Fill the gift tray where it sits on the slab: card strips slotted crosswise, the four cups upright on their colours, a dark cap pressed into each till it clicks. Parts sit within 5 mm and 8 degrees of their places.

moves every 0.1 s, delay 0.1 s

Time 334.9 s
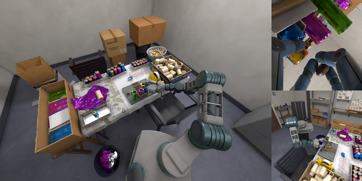C554 R523653376407526526475403507063t500453659i510500658m500535658r491500658e595583330 E519554

Rt500498499
Rt500511497
R500501501t500514497
hold
hold
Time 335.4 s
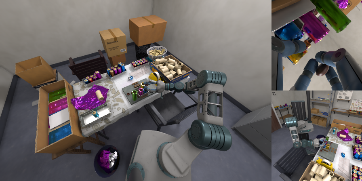C554 R523652376407526526475403507053t500463656i510500658m500535658r491500658e595583330 E519554

Rt500501500
Rt500510502
Rt500510503
Rt500511502
Rt500509500
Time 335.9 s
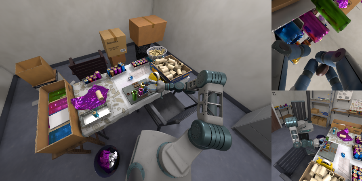C554 R523652376407526526475403507042t500474659i510500658m500535658r491500658e595583330 E519554

Rt500506499
hold
hold
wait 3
R502500502499503498500
R504501505497506495500
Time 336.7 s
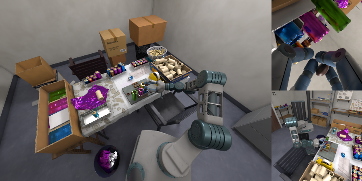C554 R523652376407527527475404508036t500479658i510500658m500535658r491500658e595582329 E519554

R506505509495510492500
R507509512493512491500
R508512512493513490500
R508512512493514489500
R508511513493514489500
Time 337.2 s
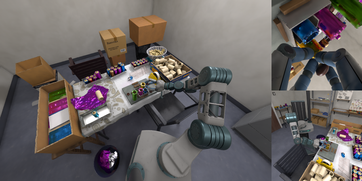C554 R527658382420544541463410525036t500479658i510500658m500535658r491500658e590572326 E519554

R509511513492514489500
R509512513492514489500
R509512513493514489500
R508512514493514489500
R508512514493514489500
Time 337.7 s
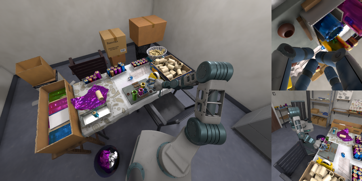C554 R532664390442563551457423546036t500479658i510500658m500535658r491500658e580563323 E519554

R508512513492514489500
R507512513493514489500
R505514510495510492500
R503516506497506495500
R503515502498503497500
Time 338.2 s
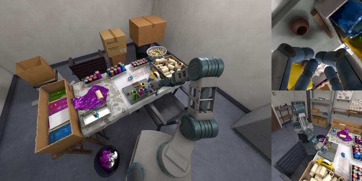C554 R536672395462576553457435562036t500479658i510500658m500535658r491500658e570561326 E519554

R500512500
R500507500
R500503500
hold
hold
Rm500510500
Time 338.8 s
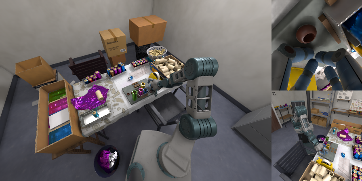C554 R536675395464577553456436563036t500480658i510500658m500535658r491500658e569562328 E519554

hold
R500500500m500510500
Rm500508500
Rt500500499
hold
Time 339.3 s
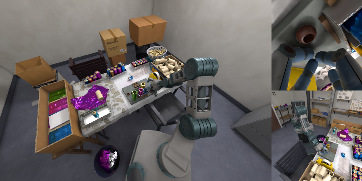C554 R536675395464577553456436563049t500480657i510500658m500548658r491500658e569562328 E519554

hold
Rt500500501
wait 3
R504500495
R507499490t500499500
R509494488
R507488489
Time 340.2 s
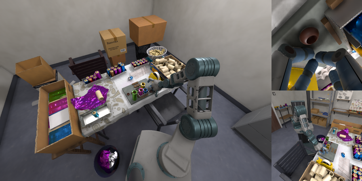C554 R538675393464577553457436563050t500480658i510500658m500549658r491500658e570561326 E519554

R504483493
R502482496
R501488498t500501500
hold
hold
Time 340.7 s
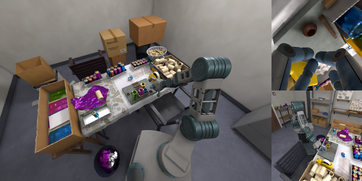C554 R540667390464577553456436563050t500480658i510500658m500549658r491500658e572556320 E519554

hold
R499495499498499498500t500494500i516500500m500476500r484500500
R499490496496497496500
R499491493492495492500
R499496491490493490500m500492499
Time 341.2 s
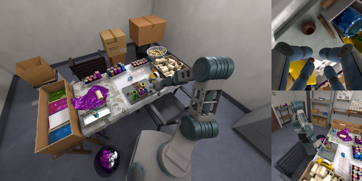C554 R540665388466582547450442565034t500475658i523500658m500528658r477500658e570554317 E519554

R498498490488492489500
R498498489488492488500
R498498489488493488500
R498499490488493488500
R498499490488492488500
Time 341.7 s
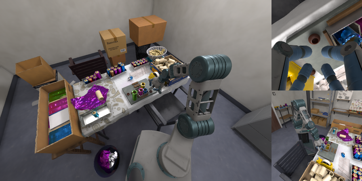C554 R539664382480595524432468566032t500474658i525500658m500526658r475500658e564552316 E519554

R498499489488492488500
R498499489488492488500
R498500490488492488500
R498505492491494490500
R498508494494496493500
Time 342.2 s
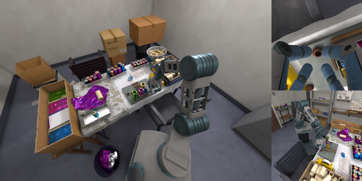C554 R539665376497600503420496560032t500474658i525500658m500526658r475500658e556553320 E519554

R499507497496498497500
hold
hold
hold
R500505499
R500511500
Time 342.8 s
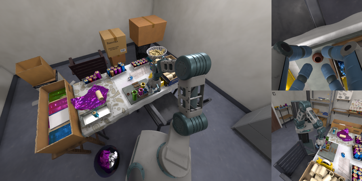C554 R539667375500600500419500558032t500474658i525500658m500526658r475500658e554555323 E519554

R500515500
R500516500
R502513500
R504509502
R508505505
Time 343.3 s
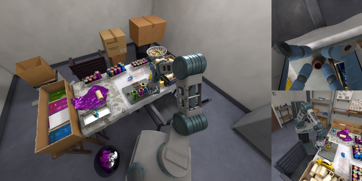C554 R539674375500600499419500558032t500474658i525500658m500526658r475500658e553558326 E519554

R511502506
R512500507
R511499506
hold
R502500501
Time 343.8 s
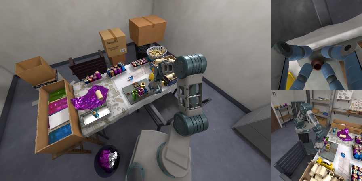C554 R544674378500600500419500558032t500474658i525500658m500526658r475500658e556559328 E519554

hold
hold
hold
R500492501500498500500
R499484503500495500500
R498481505500490500500
